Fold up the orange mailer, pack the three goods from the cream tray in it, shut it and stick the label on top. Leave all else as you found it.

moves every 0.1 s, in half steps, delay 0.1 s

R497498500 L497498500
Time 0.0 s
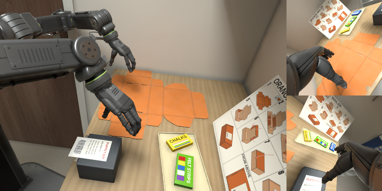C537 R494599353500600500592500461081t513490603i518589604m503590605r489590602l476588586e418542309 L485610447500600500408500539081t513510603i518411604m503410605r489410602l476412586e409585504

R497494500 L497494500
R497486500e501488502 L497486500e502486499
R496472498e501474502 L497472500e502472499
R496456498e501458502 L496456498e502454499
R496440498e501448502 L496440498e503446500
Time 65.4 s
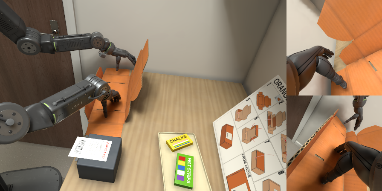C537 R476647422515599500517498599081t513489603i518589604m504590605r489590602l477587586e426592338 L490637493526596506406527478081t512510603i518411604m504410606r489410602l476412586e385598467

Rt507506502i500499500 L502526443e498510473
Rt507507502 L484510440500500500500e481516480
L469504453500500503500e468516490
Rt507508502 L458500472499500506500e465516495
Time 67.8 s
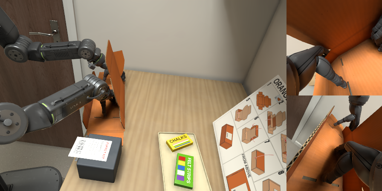C537 R475646421515599500518497598081t514492602i518589604m503591605r489590602l477587586e426592338 L475641465509600500404508473081t512510603i516410604m504410606r489410602l476412586e373604460

Rm500502499l499502499 L470446536509506482500
Rm499488504 L469430550509504479500
Rm499484505 L468424558508504478500i500507501
Ri499498501m499488503 L477440548506502482500i499504501
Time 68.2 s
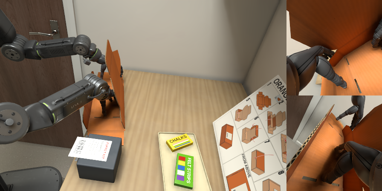C537 R475647421514599498517499598081t514493602i518591604m504599604r489590602l476589585e426592338 L471632470518598504405518476081t512510603i524418607m504410606r489410602l476412586e366604466

Rl500499500 L488462529i497495499
Rm500493501 Li496490498
Rm500493501 Li495491498
Rm500492501 L502498499
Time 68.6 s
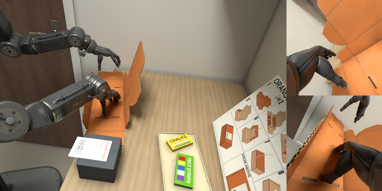C537 R475647422514599498517499598081t514492602i518589604m503594604r489590602l476588585e426592339 L468626475524597506406524477081t512510603i520415606m504410606r489410602l476412586e363603469

Rm500492501
Rm500492502
Rm500492502
Rt499502501m500492502 L502500499
hold
Rm500492502
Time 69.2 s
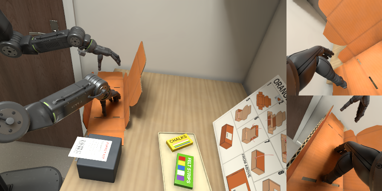C537 R475647422514599499517499598081t514491602i518589604m503591605r489590602l476588585e426592339 L469626476524597506406524477081t512510603i518411604m504410606r489410602l476412586e363603469

Ri499499500m500492502 L502500499
hold
Rt498503500m500492502
Ri500502499
Rm501491502
Ri500503499
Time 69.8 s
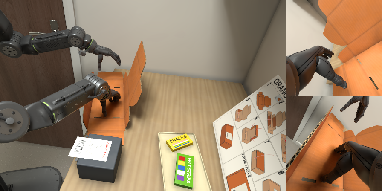C537 R475647422514599499517498598081t514491602i517587605m503591605r489590602l476588585e426592339 L469626476524597506406524477081t512510603i518411604m504410606r489410602l476412586e363603469

hold
Ri500503499
Ri500503499
Rm500490502
hold
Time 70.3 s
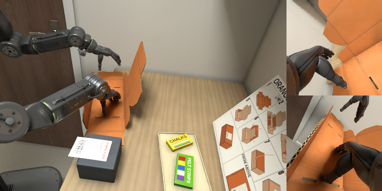C537 R475647422514599499517499598081t514491602i517590604m503591605r489590602l476588585e426592339 L469626476524597506406524477081t512510603i518411604m504410606r489410602l476412586e363603469

Ri500499500
Rm500489502
hold
Rt497503500
Rm501488501
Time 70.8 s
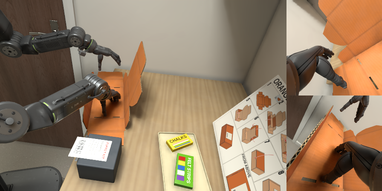C537 R475647422514599499518498598081t514491602i517589604m503589605r489590602l476588585e426592339 L469626476524597506406524477081t512510603i518411604m504410606r489410602l476412586e363603469

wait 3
Rt497503501
hold
Rm500490502
hold
Rt496503500 L500500497
Rt496503500m501491502
hold
Rm501491502
hold
hold
Rm501492502
hold
hold
Rt496503500
hold
hold
Rt495503501
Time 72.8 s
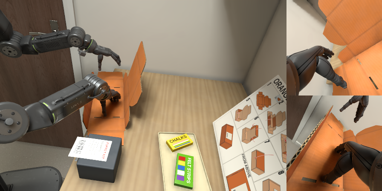C537 R475647422515599500518498598081t512491602i517589604m504589605r489590602l476588585e426592338 L469626476524597506406524477081t512510603i518411604m504410606r489410602l476412586e363603469

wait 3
Rt497503500m500493501
hold
hold
Rt498503500
Rm501493502
hold
hold
Rt498502501
Rm500493502
Rt499502501
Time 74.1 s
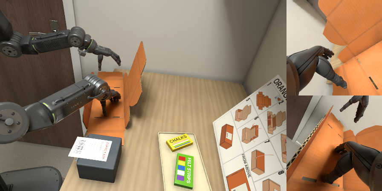C537 R475647422515599500518498598081t512491603i517589604m504589605r489590602l476588585e426592338 L469626476524597506406524477081t512510603i518411604m504410606r489410602l476412586e363603469

hold
Rt499503500
hold
Rm500494501
Rm500494501
Rt500502500
hold
L498500494t500494501i500505501m500502500r500502500l500501501
L483498467492506499500t500488501i500512501m500508500r500508500l500506503
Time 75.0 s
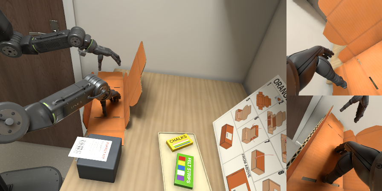C537 R475647422514599499517498598081t512491602i517589604m504590605r489590602l476588585e426592338 L469626476524597506406524477081t513509604i518412604m504411606r489410602l476412586e363603469

Rt500502501 L465496433482514500500t500485501i500515501m500512500r500512500l500509504
L449494405470518499500t500487500i500513500m500511500r500512500
L442492390467522499500t500488500i500512500m500511500r500512500l500505503
L439492387465522498500t500487500i500512500m500512500r500512500l500508502
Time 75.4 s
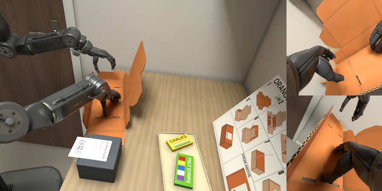C537 R475647422514599499517498598081t512491602i517589604m503589605r489590602l476588585e426592338 L462626463525597492404523481054t513493604i518429605m504424606r490424602l477421590e356604467

L441494385466522500500t500493500i500507500m500512500r500512500l500513502
Rt501502500 L445500397469520500500t500494500i500505500m500512500r500511500l500514501
Rt501502500m500495501 L455510412473518499500t500497500i500503500m500505500r500505500l500506500
L470524439482512500500t500497500i500503500m500504500r500504500l500504500
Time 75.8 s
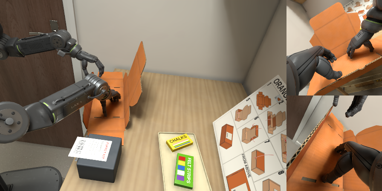C537 R475647422514599499517498598081t512492602i517589604m503589605r489590602l476588585e426592338 L454625446524594474403521488034t513484605i518438605m504437606r490437602l477435592e348605464

Rm500495502 L483540467l500502500
L494548487t501489498i500506499m500505499r500501500
L499554496t500498500i500501500m500501500
Rt501502501 L499556498t500501500i500499500
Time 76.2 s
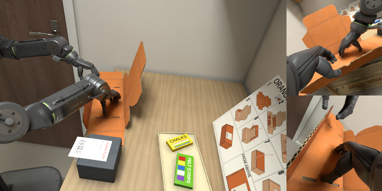C537 R475647422515599499517498598081t512492602i517589604m504590605r489590602l476588585e426592338 L452632442523592469403521490023t513477604i518442605m504441605r490439602l477437592e346605463

L500554500
L500540500
Rt502502500 L500524500500500500500
Rm500495501
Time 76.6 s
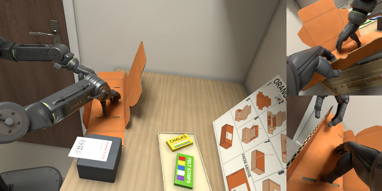C537 R475647422515599499517498598081t512492603i517589604m504589606r489590602l476588585e426592338 L451639442523592469403521490030t513482604i518439605m504439606r490439602l477437592e345605462

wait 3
Lm500501500r500501500l500501500
Rm499494501 Lt500496500i500504500m500506500r500505500l500505500
hold
Lt500496500i500504500m500506500r500505500l500505500
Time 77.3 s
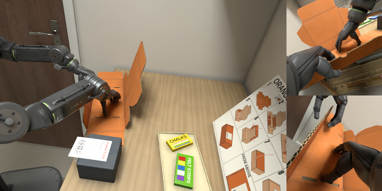C537 R475647422515599499517498599081t513492602i517589604m503590605r489590602l476588585e426592338 L451639442523592469403521490026t513480604i518441605m504442606r490441602l477440592e345605463

Lt500496500i500504500m500506499r500505500l500505500
Rt503502501 Lt500496500i500504500m500506499r500505500l500505500
Li500504500m500505500r500505500l500505500
Lt500496500i500504500m500504500r500505500l500505500
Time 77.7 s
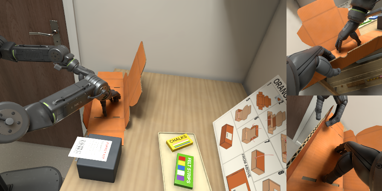C537 R475647422514599499517498599081t513492602i517589604m503590605r489590602l476588585e426592338 L451639442523592469403521490015t513476604i518446605m504450605r490447602l477446592e345605463

Lt500496500i500504500m500504500r500505500l500505500
Lt500496500i500504500m500505500r500505500l500505500
Lt500496500i500505500m500505500r500505500l500505500
Rm500494502 Lt500496500i500505500m500505500r500505500l500505500
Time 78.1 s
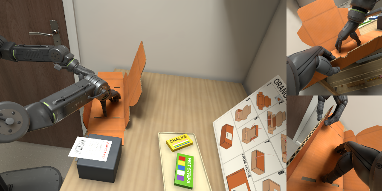C537 R475647422514599499517499599081t513492603i517589604m503590605r489590602l476588585e426592339 L451639442523592469403521490006t513471604i518450605m504454605r490453602l477452592e345605463

Lt500496500i500505500m499500500
Lt499500500i500505500m500499500
Lt500493498i500503499m500503499r500502499l500504500
Lt502483493i499507496m501506497r500504498
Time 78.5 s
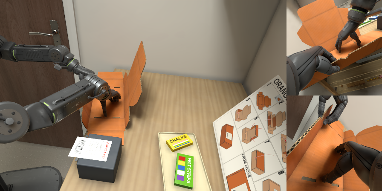C537 R475647422515599499517498599081t513492603i517589604m503590605r489590602l476588585e426592338 L451639442523592469403521490002t513470605i518456606m503455606r489456603l477456592e345605463

Lt503473487i499512494m501509496r501505498
Lt504472485i499512493m501509495r501505498l501502499
Rt503502500 Lt504472486i499511495l502503499
hold
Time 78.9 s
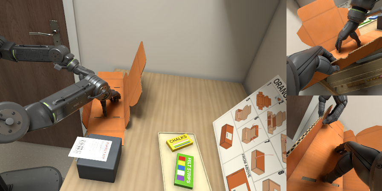C537 R475647422515599499517498599081t513492603i517589604m504590605r489590602l476588585e426592338 L451639442523592469403521491000t513468604i518458604m505457605r489457603l476458592e345605463

Rm499495502
Li502511495
Lm499508496
hold
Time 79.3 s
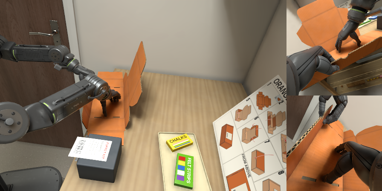C537 R475647422515599499517498599081t513492602i517589604m504590605r489590602l476588585e426592338 L452639442523592469403521491000t513468604i518458604m505457605r489457602l476458592e345605463

Rm499494501 Lt503472486i496509496r501505498
hold
hold
hold
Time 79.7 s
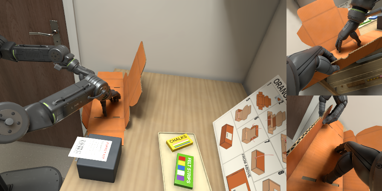C537 R475647422515599499517498599081t513492602i517589604m503590605r489590602l476588585e426592338 L451639442523592469403521491000t513468604i518458604m504457605r489457603l477458592e345605463

R498502494
R498490494
R499476496t504501500 L503500503500502500500
R497464497t501499500e511490488 L503500510500504500500
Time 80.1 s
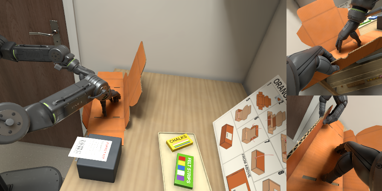C537 R475646421514599499517499599081t515493603i517589604m503586606r489590602l476588585e426592338 L452639442522592469403521491000t513468604i517458605m504458605r489458603l476458592e345605463

R496468498t498497501m500501500 L505500522500510500500
R497480497t497497501m501504499 L507500530498514501500t503473486i499511494
Rm501505499 L511500538498520501500
R499496498500502500500t499499500 L513500544500522500500
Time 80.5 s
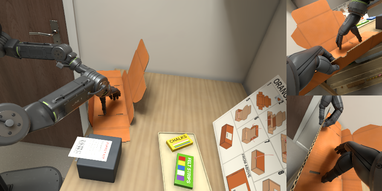C537 R475642421514599498517499598081t513490603i517589604m503588606r489590602l476588585e427591336 L453639446520592467402520498000t513467604i514457604m504458605r490459602l478460591e348602471

L516500547500524500500t503474487i502513494
R497500497 L516500547500522500500
R499500496500502500500 L515500542500520500500
R499502496 L513500534500516500500
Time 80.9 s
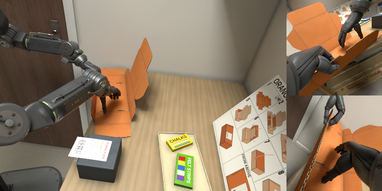C537 R475642421514599498518499598081t513489603i517589604m504589605r489590602l476588585e427591336 L455639453516592464403520510000t514466604i516456605m504458605r490460601l478460591e353597482

R499508496 L508500522
R497518497 L503500510500506500500t501475487m500509495r500501500
R497524497
R497528500
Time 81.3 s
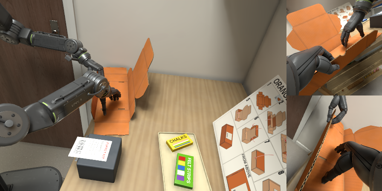C537 R475644420514599498519499598081t513489603i517589604m504589605r489590602l476588585e427591336 L457639456514592464403521515000t514466604i516456605m503458605r490460602l478460591e355595485

R499528498
R499526498
R499518498 Lt500476487i500515493m501508496r500502499
hold
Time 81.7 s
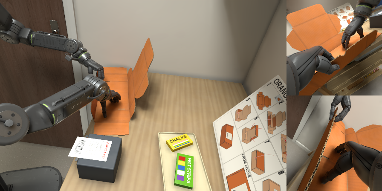C537 R475647420514599499519498598081t513489603i517589604m503589605r489590602l476588585e426592337 L456639456514592464403521515000t514466604i517456605m503458605r490460602l478460591e355595485

hold
Rm500501501 Lt500475487i498513494
hold
R499514496t501502501m500502501
